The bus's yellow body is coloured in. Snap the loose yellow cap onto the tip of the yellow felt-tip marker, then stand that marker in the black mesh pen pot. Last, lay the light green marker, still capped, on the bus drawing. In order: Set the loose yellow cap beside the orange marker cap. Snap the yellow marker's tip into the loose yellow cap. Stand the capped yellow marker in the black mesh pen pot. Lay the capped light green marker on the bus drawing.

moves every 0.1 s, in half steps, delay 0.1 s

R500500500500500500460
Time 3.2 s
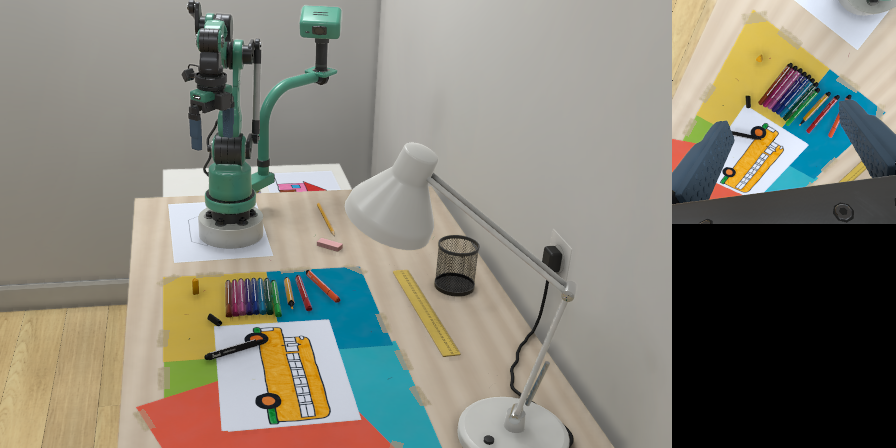C526 R446642623500600500556500583076

R500506500500504500460
R498514498500508498460
R496532496498518496500
R496550494496530496500
R493574490496544496500
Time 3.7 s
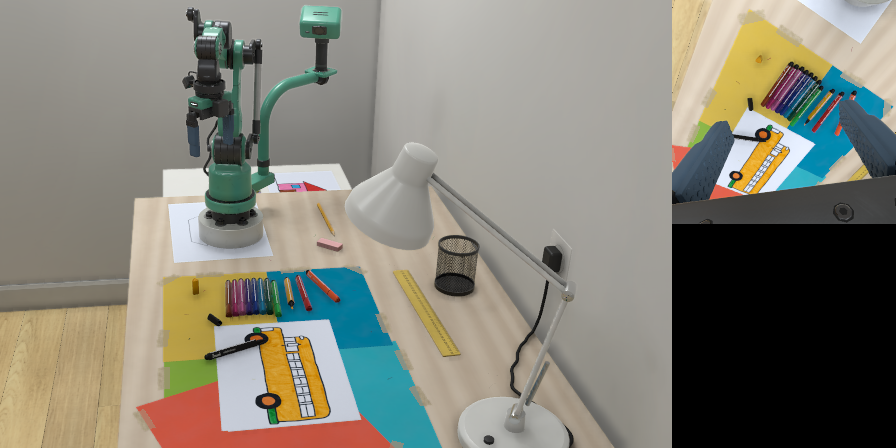C526 R445649622502600498566500575076

R489592489494556494500
R487606487492564495500
R487614485490568495471
R485616485490570497500
R485616485490572497500
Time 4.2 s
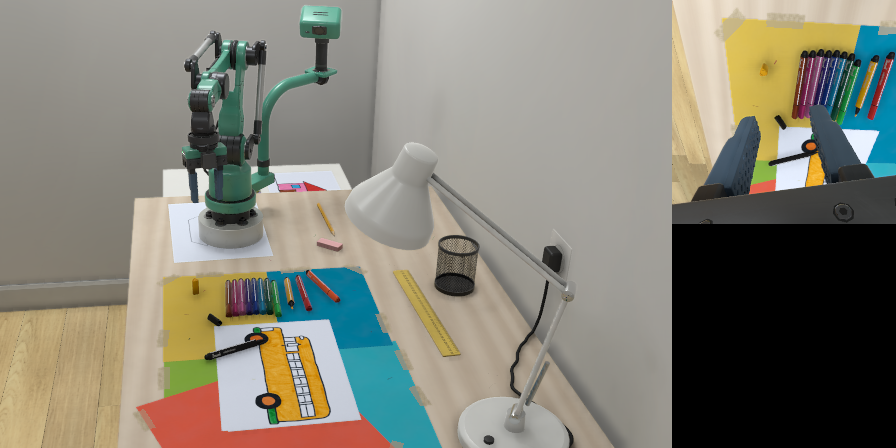C526 R442676619503599489596500529036

R485610487490568499500
R485602487490562501500
R487584491492550500500
R492566493492540500500
R494548494494530500500
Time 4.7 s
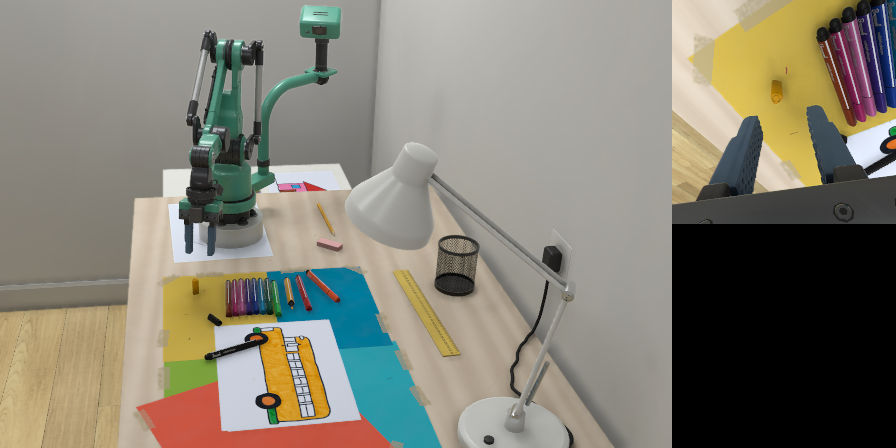C526 R439700616496598481598500478032

R496530498498520500500
R498516498500510500500
R498506500
hold
hold
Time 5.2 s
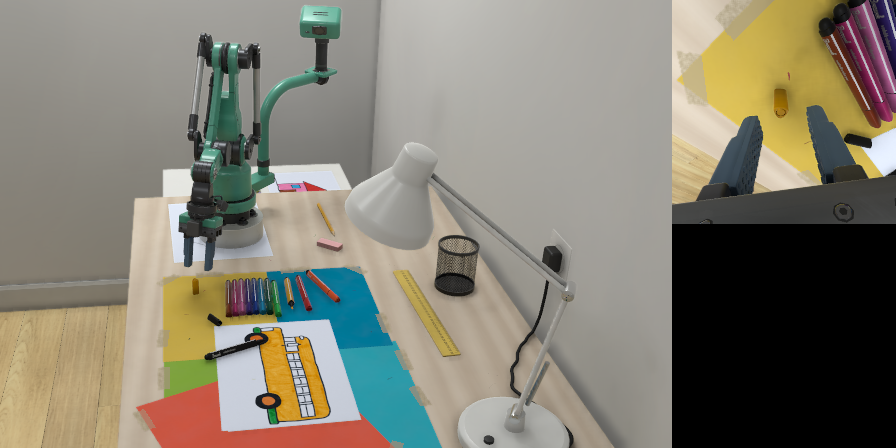C526 R438705615494598480595500469032

hold
R500504498
R500510496
R498520494
R496526494
R494530494
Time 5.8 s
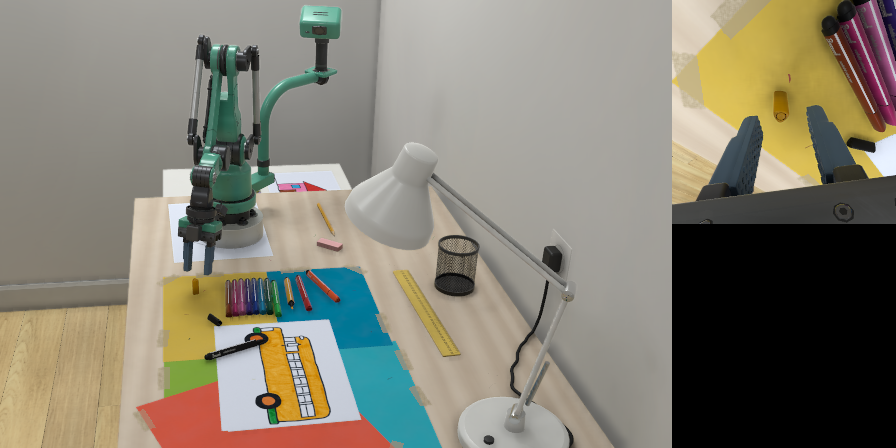C526 R437708614494598480595500469032

R496530492
R498524494
R498516496
hold
hold
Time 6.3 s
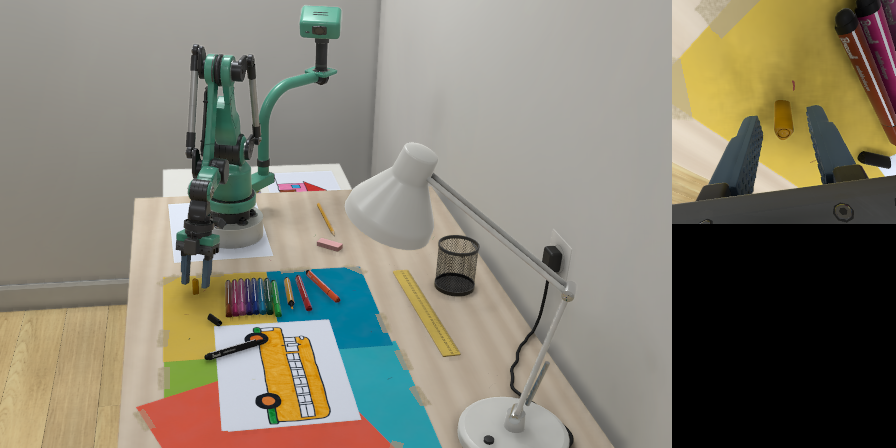C526 R436713613494598480595500469032

hold
R500500500500500500478
hold
hold
hold
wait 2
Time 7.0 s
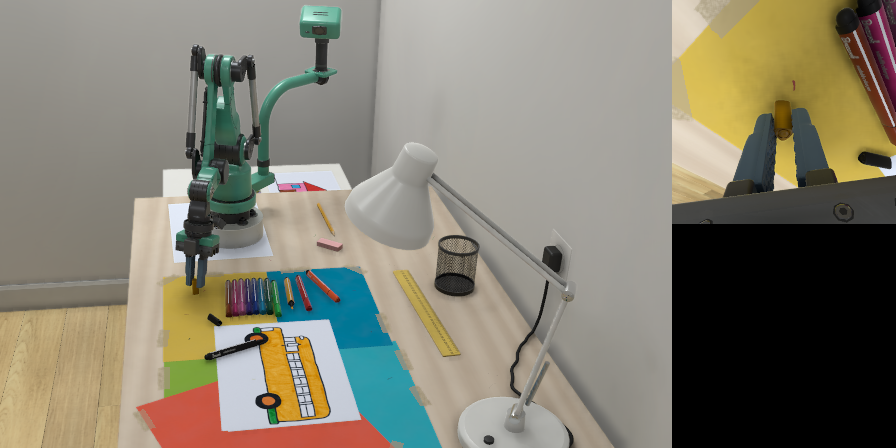C526 R436713613494598480595500469012

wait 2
R500494500
R500488500
R502476500500502500500
R508470500502504500500
R528470494508508498500
R550478491516514495500
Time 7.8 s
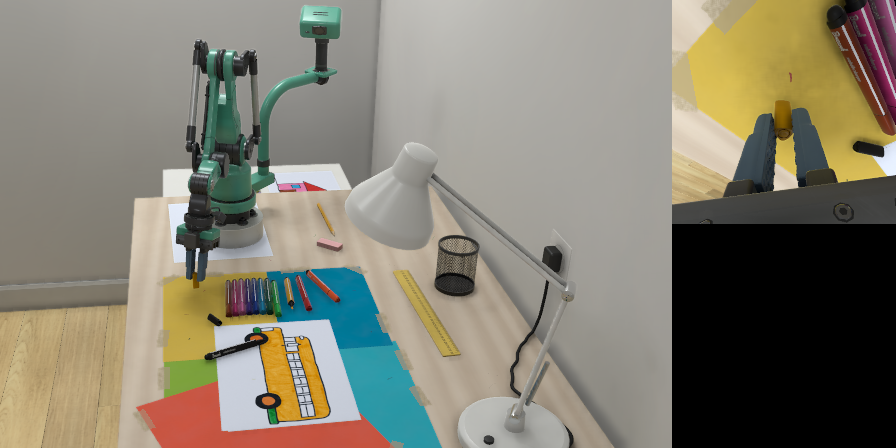C526 R438708613494598482595500467012

R579488485523522491500
R603496482531530484500
R619502479535536480500
R627502476535538478500
R631502476535538476500
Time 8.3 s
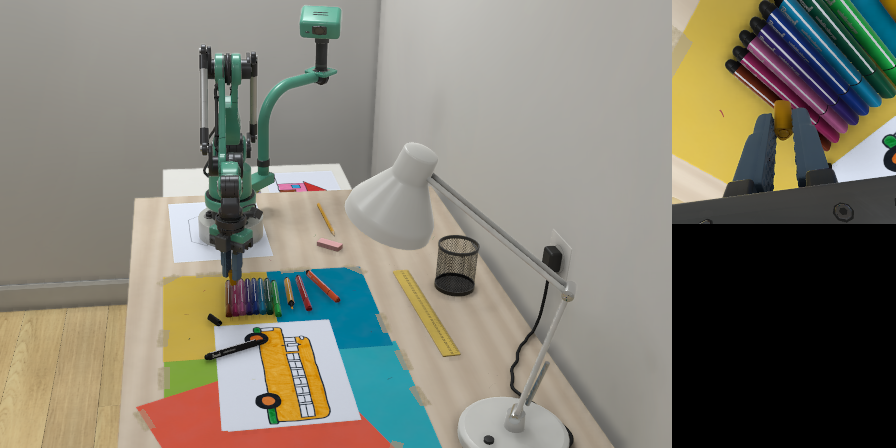C526 R462706609504600507584500445012

R629502476532536472500
R631502474530538470500
R631502472528538468500
R625502472524536468500
R619504473522534469500
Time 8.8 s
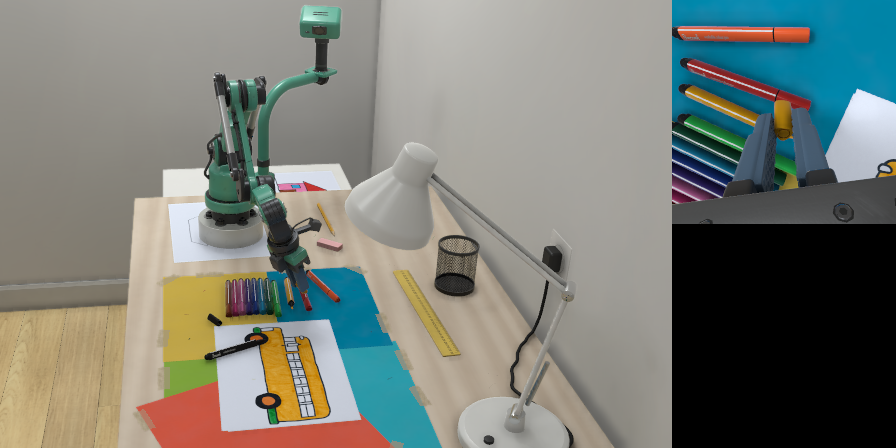C526 R495707602533590527562501421012

R599510476516528471500
R571516482511522479500
R539524488
R518528493500506498500
R504528496491502513500
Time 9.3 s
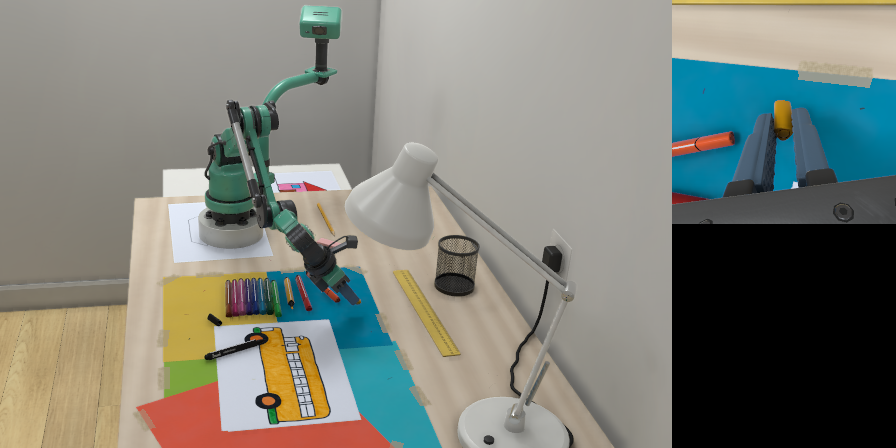C526 R514711597553580528546501411012

R498524498484502527500
R494520498480500539500
R494518496477500548500
R494520496473500552500
R496520498473500550500
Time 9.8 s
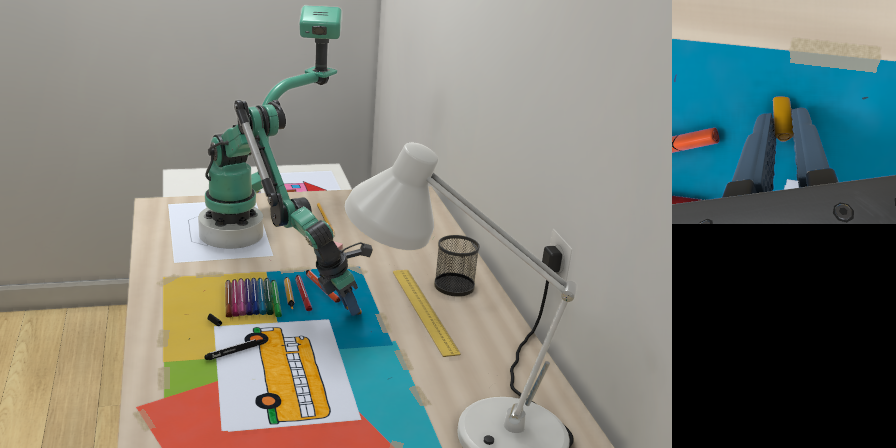C526 R513715597527595514545500411013

R498516500479500541500
R500512500484500531513
R500508500491500517500
hold
hold
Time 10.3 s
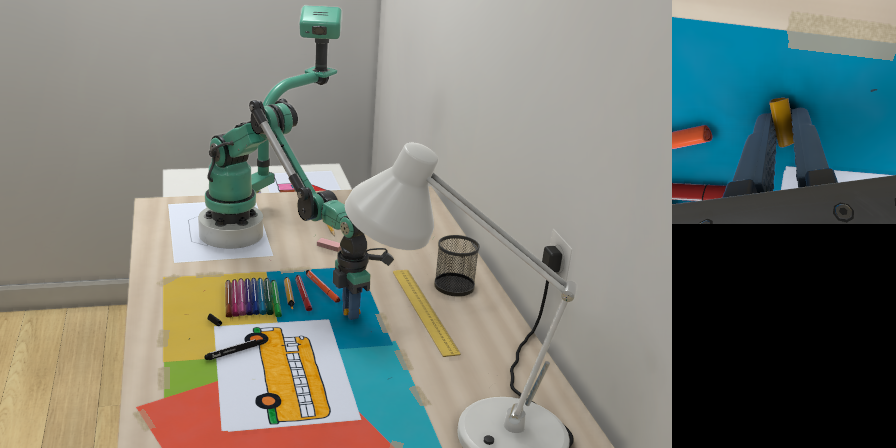C526 R513717596500600500545500411025

hold
hold
hold
R502496500495500510500
R504494500489500523500
R506496502482500537500
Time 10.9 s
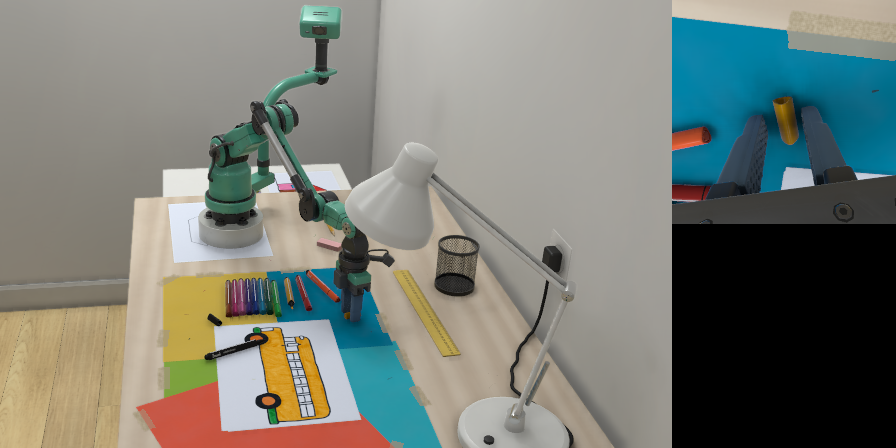C526 R513717596495600497545500411025

R508498501477500546500
R508498501477500542500
R506498502482500531497
R504500500491500519500
hold
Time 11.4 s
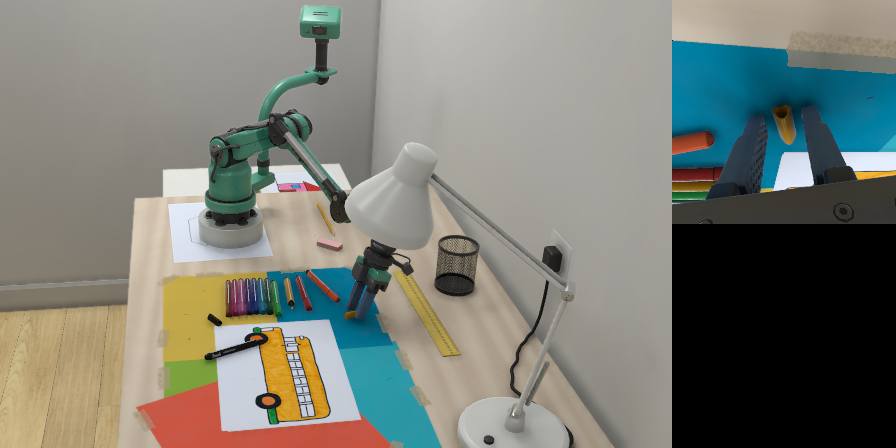C526 R515717597463591481545499411025

R500500500
R500500500500500498497
R500500500500500500497
R500500500500500500497
R500500500500500500497
